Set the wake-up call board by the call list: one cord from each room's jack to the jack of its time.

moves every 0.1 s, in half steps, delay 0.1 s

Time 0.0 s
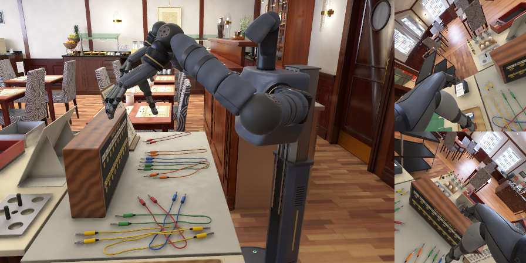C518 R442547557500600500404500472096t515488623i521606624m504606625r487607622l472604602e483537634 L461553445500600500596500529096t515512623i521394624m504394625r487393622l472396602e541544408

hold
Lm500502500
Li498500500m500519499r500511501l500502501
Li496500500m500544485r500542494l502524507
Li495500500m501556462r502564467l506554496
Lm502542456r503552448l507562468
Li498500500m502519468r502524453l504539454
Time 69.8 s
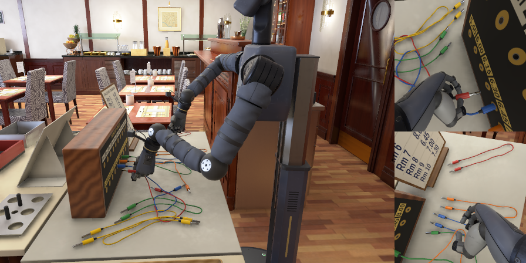C518 R466626616457565438495567574011t517528606i517566608m507543574r490540566l479539559e539539674 L437643534446564554494433574002t516466606i521443608m506455563r490457556l478458551e519607474

Lt503491496
hold
hold
hold
hold
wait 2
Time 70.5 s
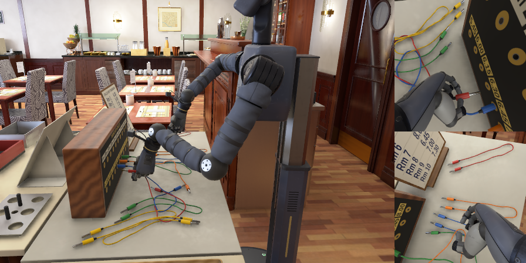C518 R466626616457565438495567574011t517528606i517566608m507543574r490540566l479539559e539539674 L437643534446564554494433574002t516466607i520443608m506455563r490457556l478458551e519607474

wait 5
L494502491501498496500
L492502486502496493500
L494500489500496494500
hold
hold
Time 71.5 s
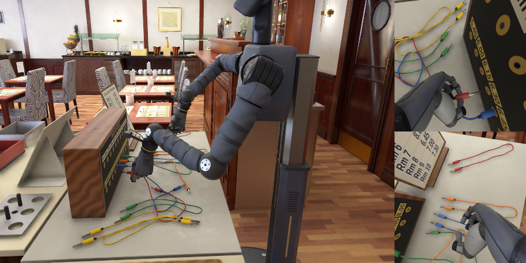C518 R466626616457565438495567574011t517528606i517566608m507543574r490540566l479539559e539539674 L436643532447566553490433573002t516466607i520443608m506455563r490457556l478458551e518606474

hold
hold
hold
hold
hold
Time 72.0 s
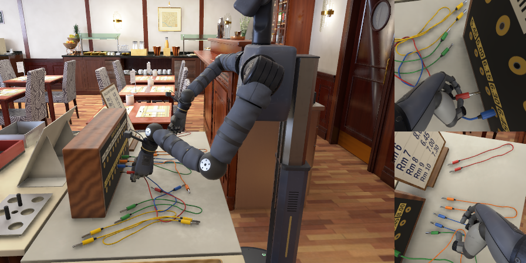C518 R466626616457565438495567574011t517528606i517566608m507543574r490540566l479539559e539539674 L436643532447566553490433573002t516466607i520443608m506455563r490457556l478458551e518606474

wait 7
L499500501
L492498500
L486498500
L483498500
L484498501
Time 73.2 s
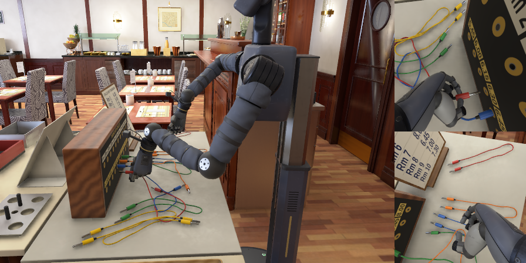C518 R466626616457565438495567574011t517528606i517566608m507543574r490540566l479539559e539539674 L435643532447566553490433574002t516466607i520443608m506455563r490457556l478458551e517606474

L486498500
L486498500
L487498501
L489496503
L490496501
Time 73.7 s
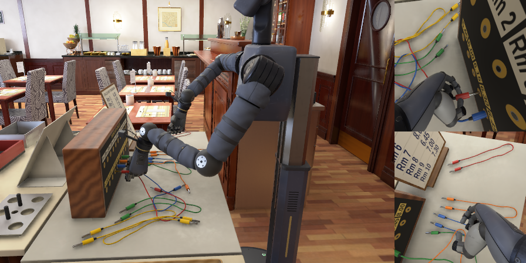C518 R466626616457565438495567574011t517528606i517566608m507543574r490540566l479539559e539539674 L430643532447566553490433574002t516466607i520443608m506455563r490457556l478458551e515604476

L491496503
L494496503
Lt502490495i501510494
Lt502488494i501512493
Lt503486493i502514492
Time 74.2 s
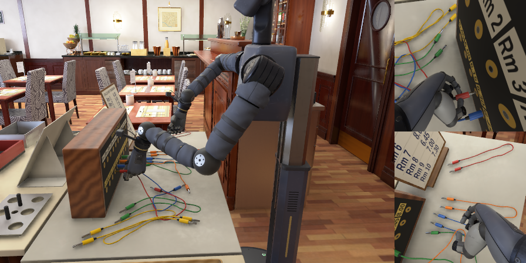C518 R466626616457565438495567574011t517528606i517566608m507543574r490540566l479539559e539539674 L429642532447566553490433574002t516466606i520443608m506455563r490457556l478458551e513604477

Lt503483491i502516490
L492498500500498503500t504482490i504517489
L483496500500496506500t504481489i504518488
L479490501
L480490500
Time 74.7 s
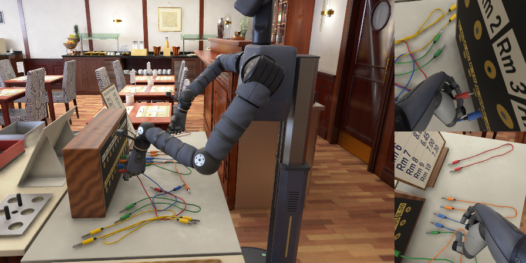C518 R466626616457565438495567574011t517528606i517566608m507543574r490540566l479539559e539539674 L427642532445565552490433573002t516465606i518443608m506455563r490457556l478458551e513604477

L482494496
L480496491
L479500493
L476504493
L475506497
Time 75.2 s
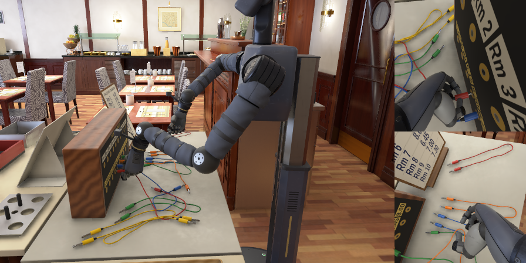C518 R466626616457565438495567574011t517528606i517566608m507543574r490540566l479539559e539539674 L426642532445565552490433573001t515465606i518443608m506455563r490457556l478458551e512603478

L476506501499498501500e484490504
L479504504
L479500507
L477496505
L477492505
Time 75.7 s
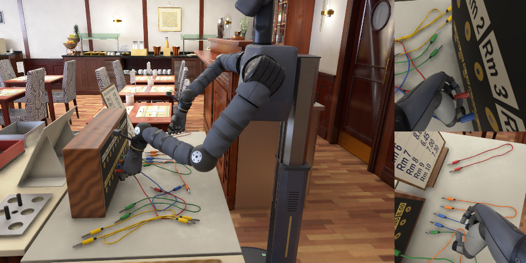C518 R466626616457565438495567574011t517528606i517566608m507543574r490540566l479539559e539539674 L424642532444565551490433573001t515465605i518443608m506455563r490457556l478458551e510602479

L480494500
L483496497
L493498496
L504498499
L504498499
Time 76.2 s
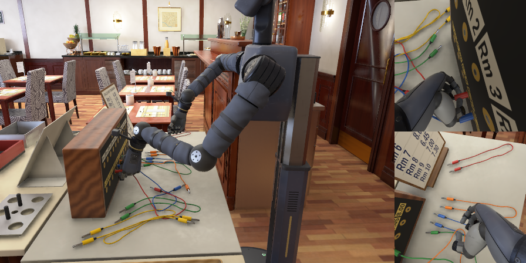C518 R466626616457565438495567574011t517528606i517566608m507543574r490540566l479539559e539539674 L423642532444565551489433573001t515465605i518442608m506455563r490457556l478458551e510602479

L503498500
hold
hold
hold
Lt503487494i503513492m500501502r500501502l500501501
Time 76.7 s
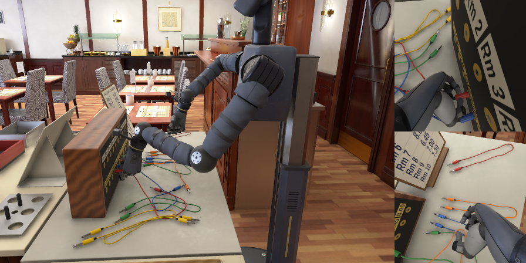C518 R466626616457565438495567574011t517528606i517566608m507543574r490540566l479539559e539539674 L424642532444565552490433574001t516465606i518443608m506455563r490457556l478458551e511602478

Lt502498499i500501497m500502507r500502506l501501503
Lt501506501i499493499m500500508r500501506l501502507
Lt501507502i499492500m500501508r500502508l501501505
Lt501508502i499492500m500500505r500501505
Lt501503499i500497500m500501503r500501503l500500502
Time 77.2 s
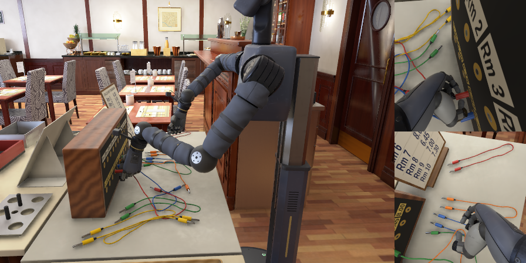C518 R466626616457565438495567574011t517528606i517566608m507543574r490540566l479539559e539539674 L424641532444565552490433573009t517470607i518436608m506456572r490459564l479460557e511602478

Lt500500499m500500502r500500502
Li500501500l500500502
Lr500500502
L501498499l500501501
L513492493
L527482488
L543470484r500500499
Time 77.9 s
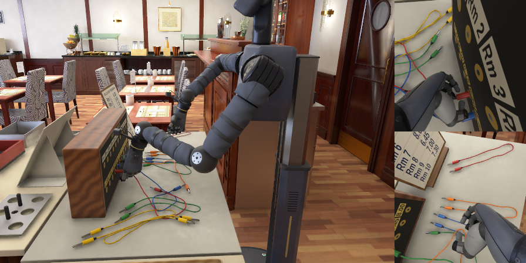C518 R466626616457565438495567574011t517528606i517566608m507543574r490540566l479539559e539539674 L425641532444565552490433574011t517471607i517434608m506457574r490460567l478461560e512603478

L554464481e527512465
L567462477e533514459
L580462476e550522471
L585472470501502499500e571530481
L588482464e585532490
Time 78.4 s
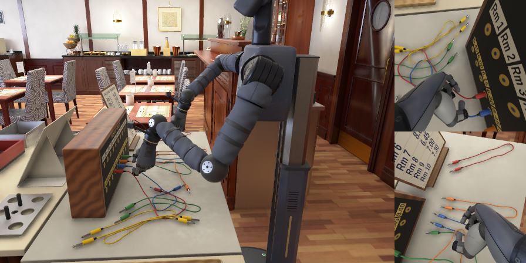C518 R466626616457565437495567574011t517528606i517566608m507543574r490540566l479539559e539539674 L439632526444565552490433574011t517471607i517434608m506457574r490460566l478461560e521607469

L587488463e592528494
L585490464499500499500e588520493
L574492470
L561494474
L544494479e548504492
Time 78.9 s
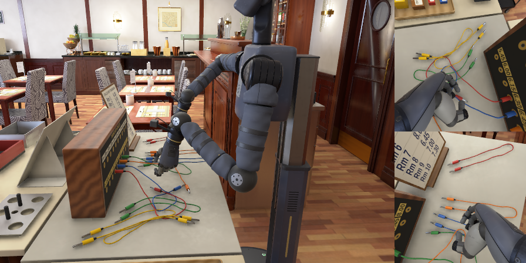C518 R466626616457565437495567574011t517528606i517566608m507543574r490540566l479539559e539539674 L465627516445565552490433574011t517471607i517434608m506457574r490460566l478461560e544613465

L531494486e542506509
L518496493e525504509
Le508502503
hold
hold
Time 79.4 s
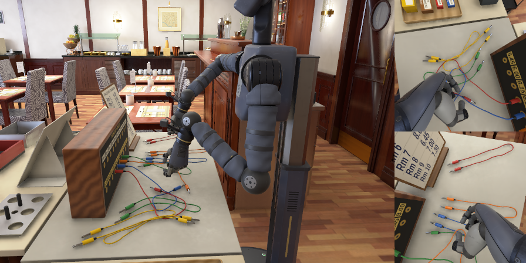C518 R466626616457565438495567574011t517528606i517566608m507543574r490540566l479539559e539539674 L472626513445565552490433574011t517471607i517434608m506457574r490460566l478461560e553614465

B500500499
B500500490
B500500474
R503500503 L500500503500502500500 B500500457
B500500445
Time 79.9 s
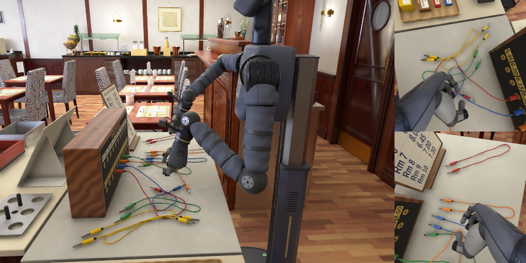C518 R467626618456566439496567574011t517528606i517566608m507543574r490540566l479539559e544539675 L472626515446565553492433574011t517471607i517434608m506457574r490460566l478461560e550614466

R503500503 B500500439
R501500501 L501500501 B500500438
B500500444
B500500455
B500500471
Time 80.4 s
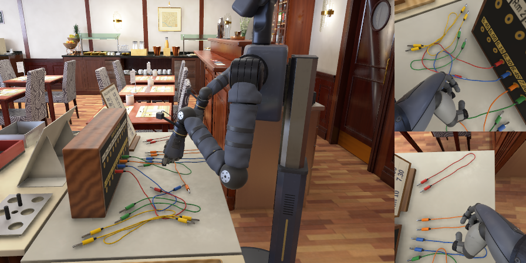C518 R490626642443565450514567573011t517528606i517566608m507543574r490540566l479539559e575539679 L470626541461566565510433574011t517471607i517434608m506457574r490460566l478461560e535614473

R497500497 B500500488
L499500496
hold
hold
hold
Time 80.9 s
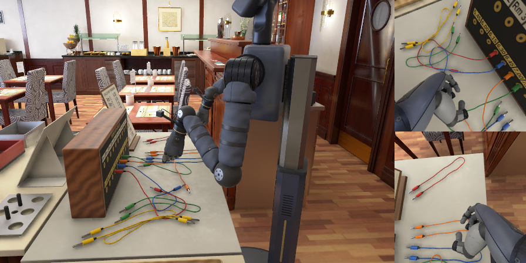C518 R495626646440565454518567572011t517528606i517566608m507543574r490540566l479539559e583539679 L470626546465566567514433573011t517471607i517434608m506457574r490460566l478461560e531614475

R500500500
hold
hold
hold
hold
